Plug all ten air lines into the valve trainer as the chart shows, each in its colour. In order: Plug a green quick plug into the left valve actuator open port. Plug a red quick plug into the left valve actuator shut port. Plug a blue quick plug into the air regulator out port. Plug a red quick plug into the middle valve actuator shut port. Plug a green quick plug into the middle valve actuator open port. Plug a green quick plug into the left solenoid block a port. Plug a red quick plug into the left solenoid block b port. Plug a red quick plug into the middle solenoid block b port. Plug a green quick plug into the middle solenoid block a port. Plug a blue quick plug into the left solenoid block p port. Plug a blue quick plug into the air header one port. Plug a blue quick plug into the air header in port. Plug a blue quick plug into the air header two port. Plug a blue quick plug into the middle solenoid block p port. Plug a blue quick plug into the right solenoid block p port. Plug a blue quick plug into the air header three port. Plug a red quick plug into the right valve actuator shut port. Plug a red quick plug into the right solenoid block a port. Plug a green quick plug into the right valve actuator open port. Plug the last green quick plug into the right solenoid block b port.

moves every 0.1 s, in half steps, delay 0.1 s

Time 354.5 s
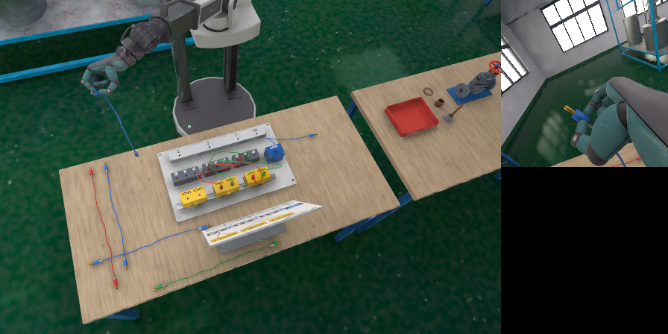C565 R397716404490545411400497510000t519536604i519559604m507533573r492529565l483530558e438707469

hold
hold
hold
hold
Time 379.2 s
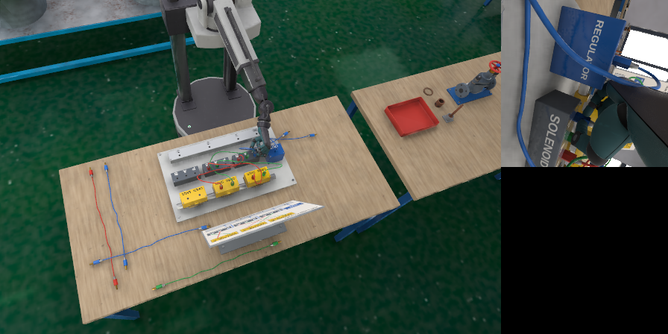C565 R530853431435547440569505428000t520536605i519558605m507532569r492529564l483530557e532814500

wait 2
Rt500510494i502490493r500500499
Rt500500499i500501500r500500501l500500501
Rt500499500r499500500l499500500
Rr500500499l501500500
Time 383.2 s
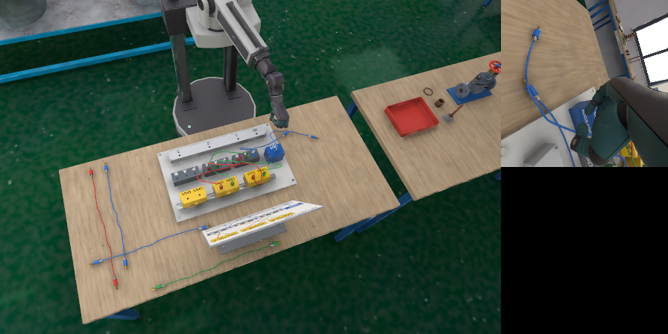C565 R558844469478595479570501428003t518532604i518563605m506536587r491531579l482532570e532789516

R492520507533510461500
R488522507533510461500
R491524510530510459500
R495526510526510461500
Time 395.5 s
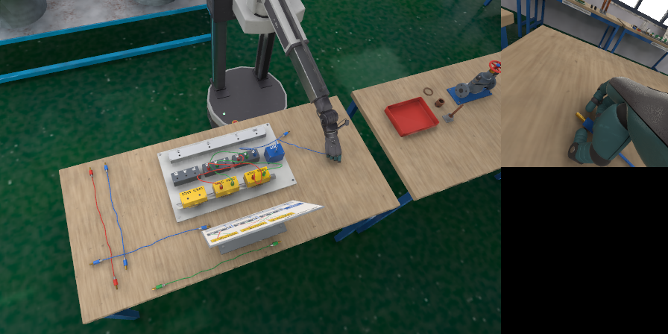C565 R639870444528596499510497401014t516524604i518570606m506536586r491531577l482532568e609816493

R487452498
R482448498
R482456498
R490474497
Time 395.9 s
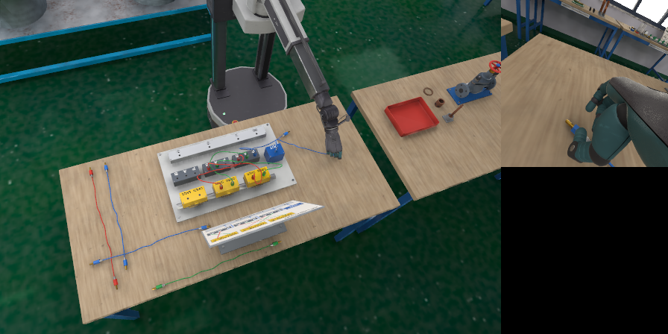C565 R636860444528596499510496401013t517525604i518570606m506536587r491532578l482532570e606807493

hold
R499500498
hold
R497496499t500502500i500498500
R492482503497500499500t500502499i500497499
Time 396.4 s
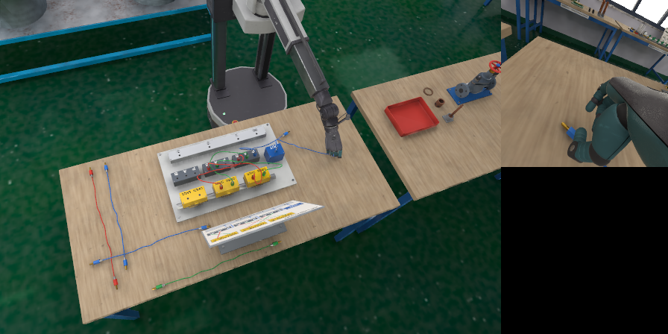C565 R635859443528596499510496401013t517526604i518570606m506536587r491532578l482532570e606806493

R486464507t500505499i500494498m500499497r500499497l501500498
R476448515496500499500t500499500i500499500m500501500r500500499l500500501
R463440526496498499500t500503499i500497499m500500499r500499498l501500500
R442438544498492501500t500499501i500502501m500501502r500500501l500500502
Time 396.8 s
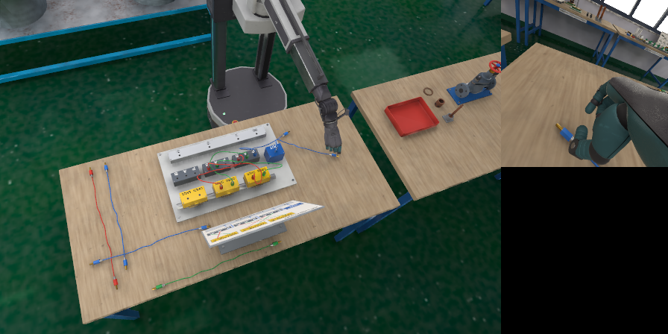C565 R631849447528596497511493401009t517528604i518567605m506536585r491531577l482532570e601798498

R423440558499488503500
R411450566502486506500
R404464569505484507500t500499500
R399478568505480507500
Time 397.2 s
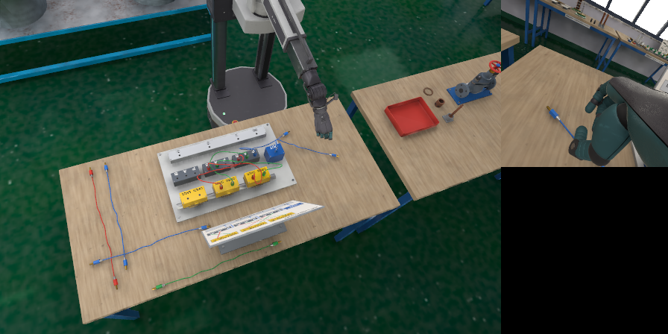C565 R613839460525597499520494402010t517528604i518568605m506537587r491531578l482532570e584788510

R393490564506478504500
R388504555506474504500
R386518543505470502500
R386538526506468498500
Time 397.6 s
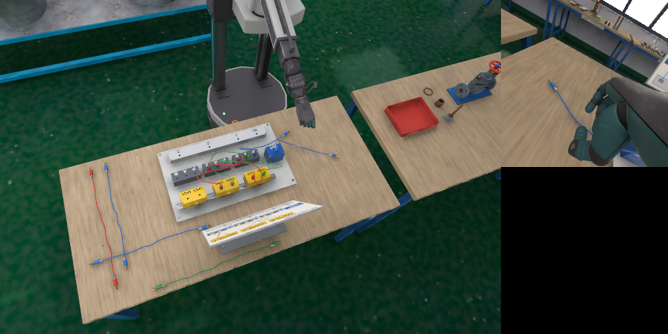C565 R591839473522597506538497407010t517527604i518568605m506537587r491531578l482532570e562787518

R390554508504466494500
R405570485502468493500
R425578470501474491500
R452576466504482492500
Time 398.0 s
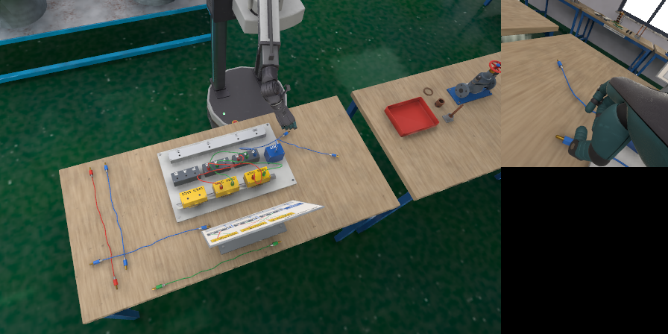C565 R571852472526596512557495418010t517527604i518568605m506537587r491531578l482532570e541799511

R471568472504490494500
R488554483504496499500
R494540489504498501500
R499522496
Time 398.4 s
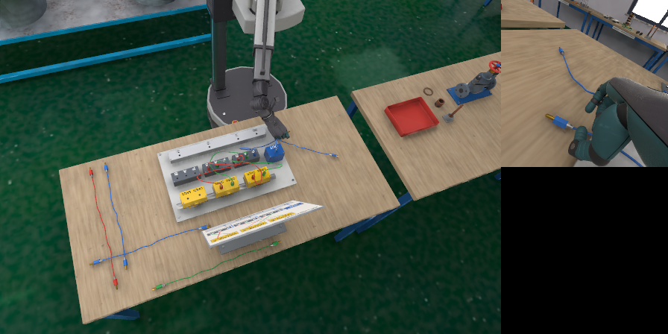C565 R568864469528595517561496421010t517527604i518568605m506537587r491531578l482532570e536810503

R499508498
hold
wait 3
R502500499
hold
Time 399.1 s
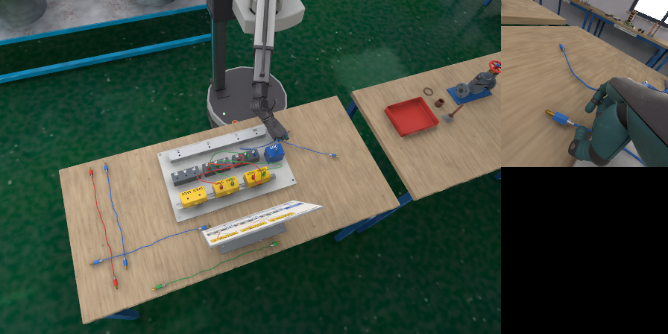C565 R567865469528595517561497421010t517527604i518568605m506537587r491531578l482532570e536811503

hold
R502502499i500499500
R511508507503500501500t500504500i500496499
R520516514505500502500t500502499i500498499r500500499
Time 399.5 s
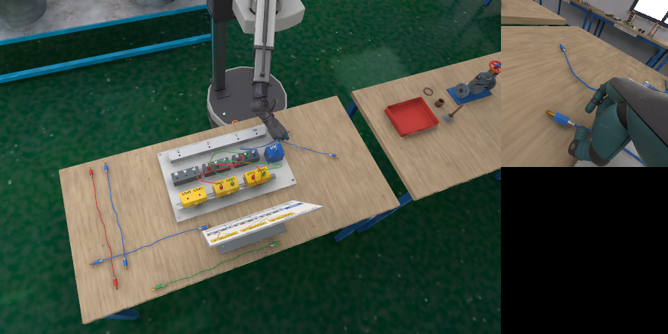C565 R568865469527595518561497421009t517528604i518567605m506537587r491531578l482532570e537811503

R519522512505500502500t501505498i501495498m500499497r500499497l501500498
R513524508503500503500t500501500i500498500m500499500r500500499l501501500
R506524504t500499500i500499500
R503522501t500503499i500496498m500500499r500500498l501500499
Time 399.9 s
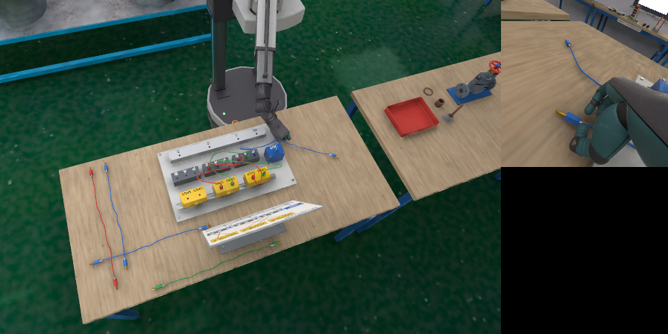C565 R571870472525595520561500421004t518531603i518564605m506536586r491531578l482532570e540814504

R502518499t500501500i500500501m500501501r500500501l500500501
R502512499t500502500i500497499m500501500r500500499l500500501
R500508500t500499501i500502501m500501502r500500501
Rm500500501
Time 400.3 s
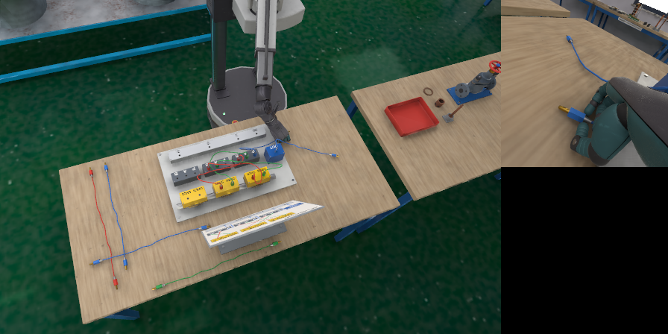C565 R572873472526595520561500421002t518533603i518562604m506536586r491531578l482532570e540817504

hold
R499502498t500499501
Ri499502501
Rt500501501i500499501
Rt499504501i500496500
hold
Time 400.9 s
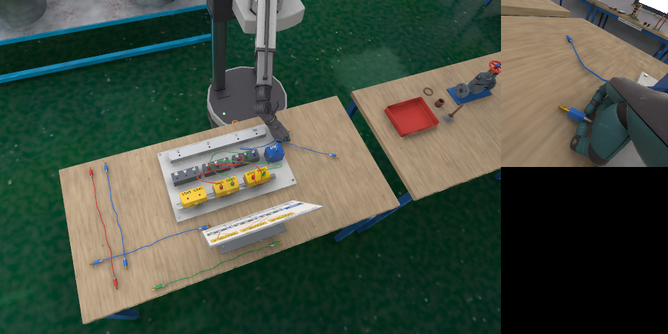C565 R572873471525595520561500421001t518533604i519562604m506536587r491531578l482532570e540817504

Rt500504500i501495499
Rt500502499i500498499m500500499r500500499
Rt500505497i501495497m500499496r500499496l501500497
Rt501509495i502492495m500498496l502499496
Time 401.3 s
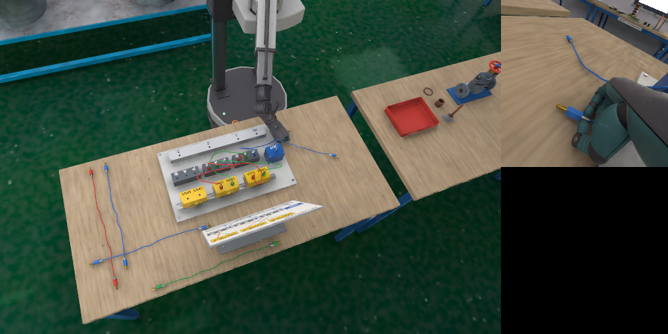C565 R571873472525595520561500421000t518536603i519558603m506536586r491531577l482532569e540817504

Rm500498496r500499496
R500500500t500505498i500495498m500498496r500499496l502499496
R500492500t500503500i499497499m500498496r500499496l501499496
R499484498t500503499m500499496r500499496l501499496
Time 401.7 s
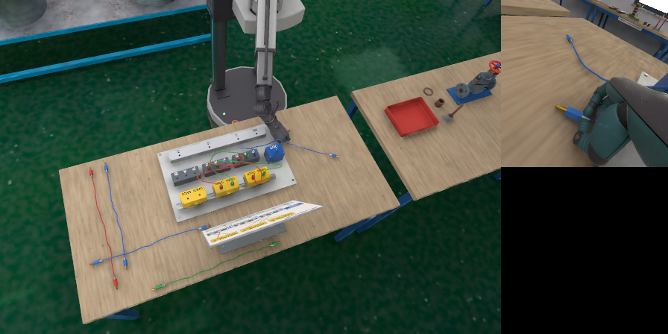C565 R572872472525595520561500421000t518538603i519557603m506533580r492530573l484531564e540816504

R499478498m500499496r500499496l501500497
R499474496m500499496r500499496
R496466495
R496466495m500500497r500500496l500501499
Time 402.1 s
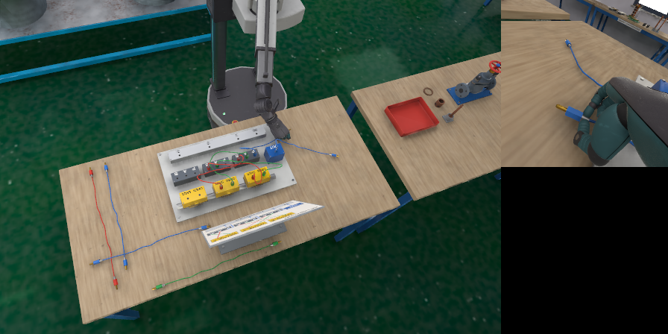C565 R571867471525595520561500421000t517538603i519557604m507532576r492529569l484531560e540811504

R497478497
hold
hold
R494488506498502501500m500500499r500500497
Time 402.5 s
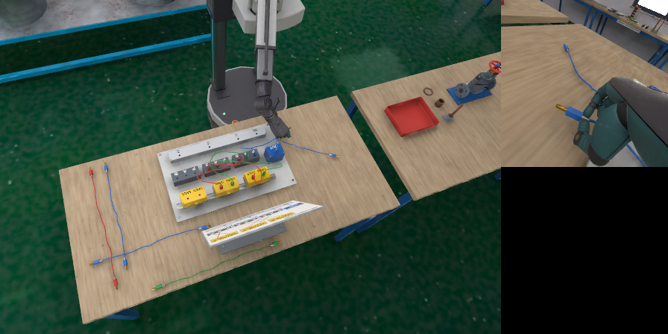C565 R571864471525595520561500421000t517538603i519557604m507533574r492529567l483531559e539809504

R483472519494504502500
R469460532491508510500
R458454543487510517500
R449450546482514526500t501504498i501496497m500500499r500500497l501500500
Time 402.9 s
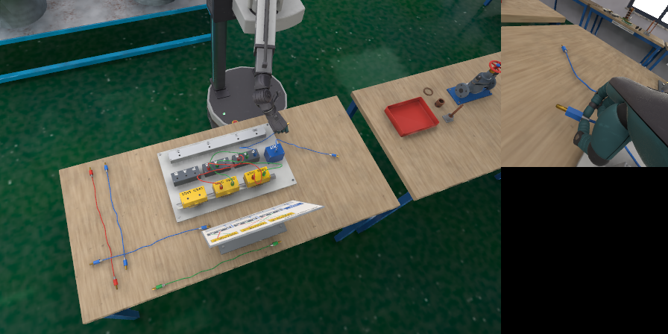C565 R565856477520597513557499418000t517538603i519557604m507533573r492529566l483531559e537801515

R443452542478516533500t501505497i501495497m500500498
R440458517473514537500t501506497i501494497l500500499
R443468489472512540500t501507496i501493496m500500498
R443476465472512540500t501508496
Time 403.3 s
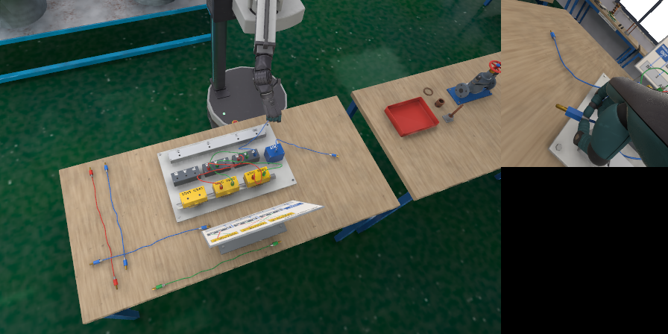C565 R552848481495600494549497413000t518538603i519556603m507533571r492529565l483531557e538792530

R446478456469510539500t501509495i502492495r499500498
R447482453467506539500m500500499
R450484454467504537500
R446486458465502538500
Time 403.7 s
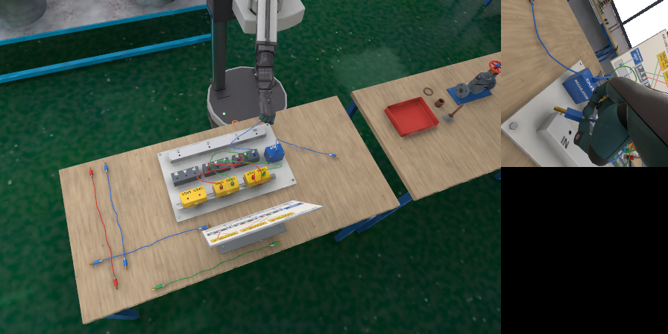C565 R539843471469591474546490412000t517538603i521556603m507533570r492529564l483531557e540792531

R446490462465498538500
R442492470465494538500
R440490475467490537500
R439488479466486536500
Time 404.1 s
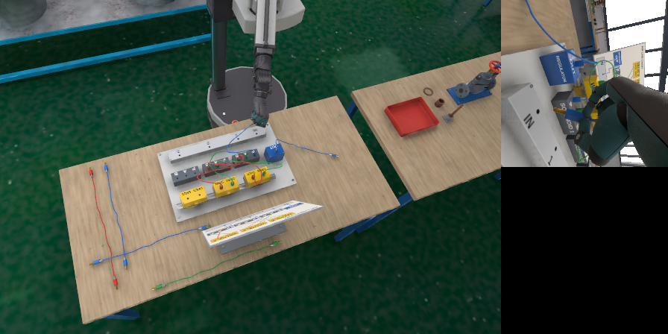C565 R526840464448571452553482417000t517539603i521556603m507533570r492529564l483531557e537799534

R436484483468482535500
R441480489471476532500
R447478496475470530500
R460478500480464528500t501508497i499493496l501500500
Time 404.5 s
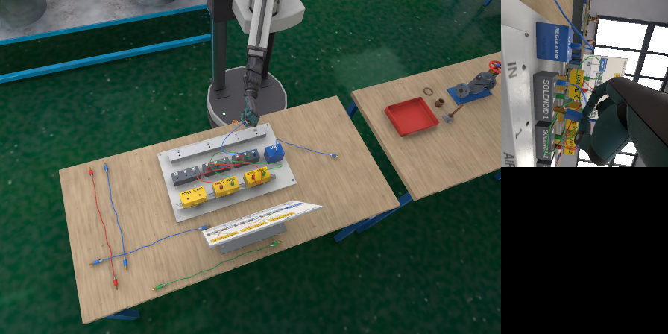C565 R515835462445546430570480432000t517539603i521556603m507533570r492529564l483531557e525805537

R470480500484462527500t502509496i500492495
R485494493492460524500t502509495
R494510483497460522500
R495530468502466516500
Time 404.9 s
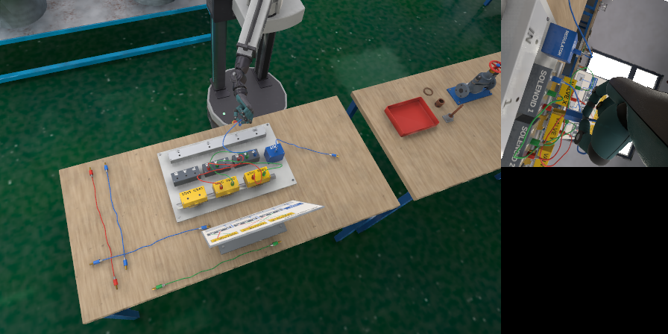C565 R511833460461532414589490456000t517539604i522556603m507533570r492529564l483531556e513806536

R494546460505476509500
R496548465508486504500
R499540479506494500500
R501522491504498499500
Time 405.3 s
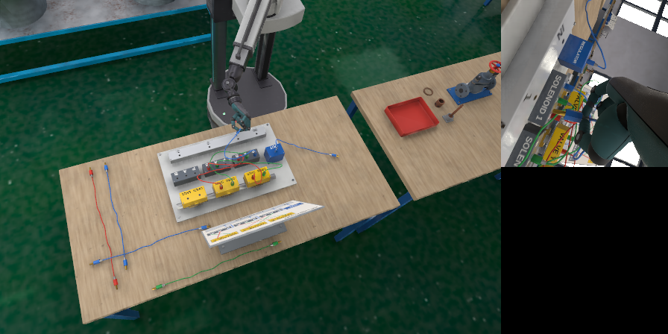C565 R510842454470534411594495467000t517539604i522556603m507533570r492529564l483531556e507813528

R501508497t501506497i498494497
Rt501504498i498496498
Rm500500501l501500502
Rm500500502r500501500
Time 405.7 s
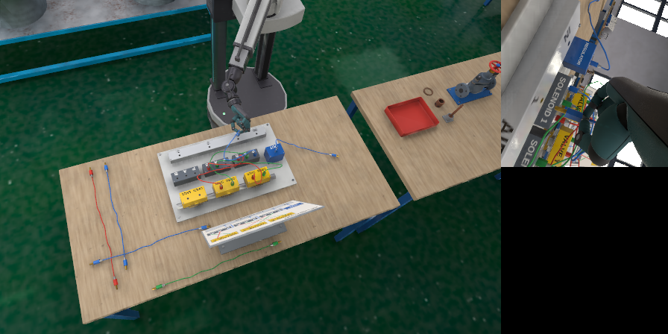C565 R510843454471534411594495467000t517538604i519556604m507533570r492529564l483531556e507813527

hold
hold
hold
hold
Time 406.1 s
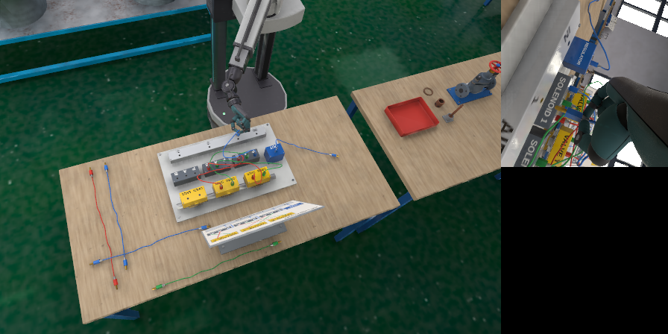C565 R510843454471534411594495467000t517538604i519556604m507533572r492529565l483531557e507813527

hold
hold
hold
hold
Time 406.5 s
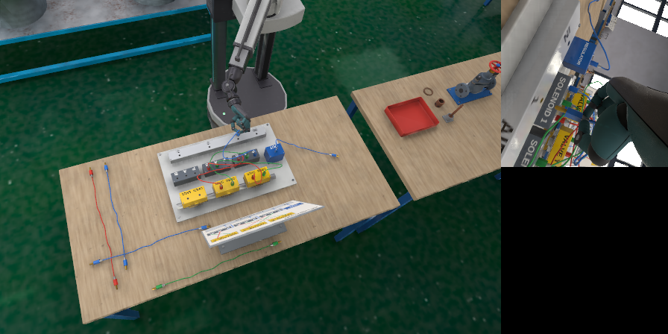C565 R510843454471534411594495467000t517538604i519556604m507533572r492529565l483531558e507813527

R499508498499500496500
R499516496497500491500
R499520496495500487500
R499520496496500489500
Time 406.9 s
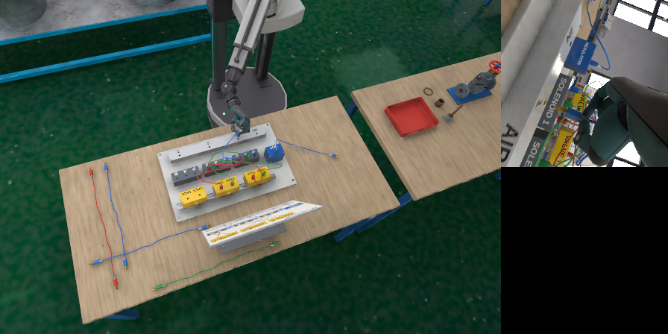C565 R510845453473534410594488467000t517538604i519556604m507533572r492529565l483531558e506817527

R499516498497500492500
R499514498
R501510497
R501508497
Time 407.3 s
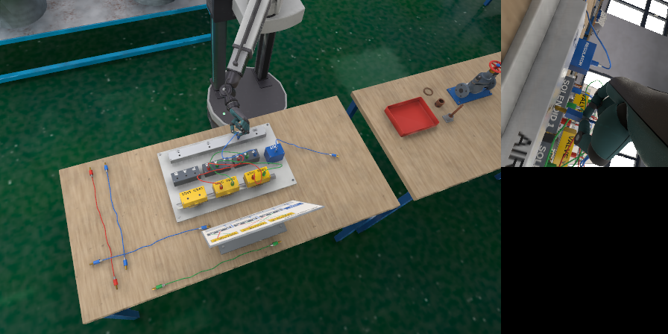C565 R510848453474534410593485467000t517538604i519556604m507533572r492529565l483531558e505821527

R502508499
R501508502
R501508502t502506497i501495496
R501510502t503507497i502494496m500500499r500500498
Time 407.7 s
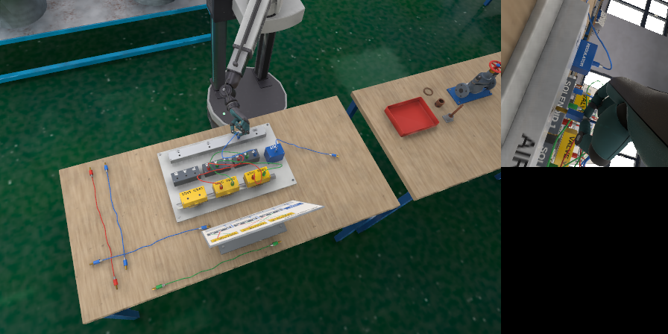C565 R510849454474534410593485467000t516538604i519557604m507533572r492529565l483531558e505821527

R502512499i501493496l501500500
R501514497t503508496i501492495
Rt504509496i501491495m500500499
hold
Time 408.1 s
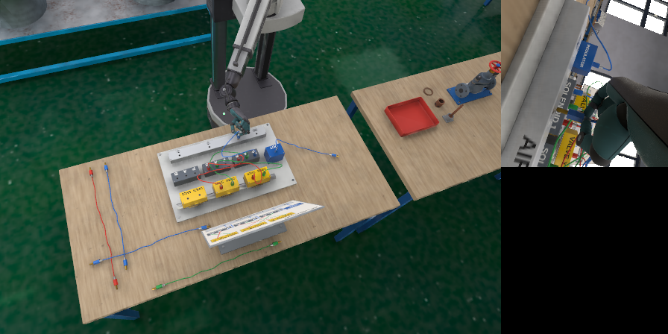C565 R511849454474534410593484467000t514539603i519557603m507533571r492529565l483531557e505822527

Rt504509496
hold
hold
R499504496
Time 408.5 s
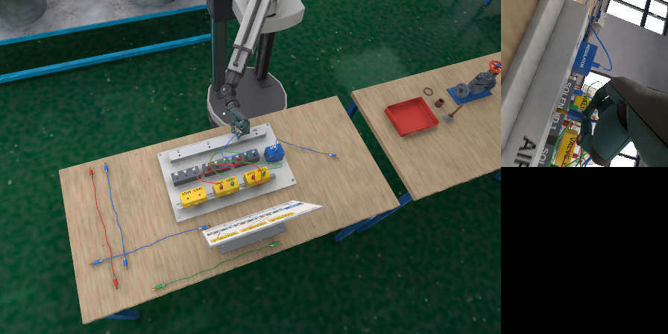C565 R511849454474534410593484467000t514539603i519557603m507533570r492529565l483531557e505822527

R499496496
R499490496
R499484498
R500482500t502506496i501494496
